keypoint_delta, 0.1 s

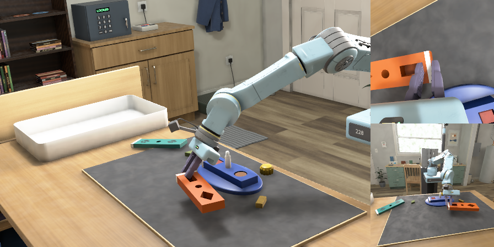R -40 555 1232, -58 79 -21, -34 0 94, 16. Camera 1437, -3 33 95, 100 8 0

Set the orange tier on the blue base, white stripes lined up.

R512484537497500509506500479
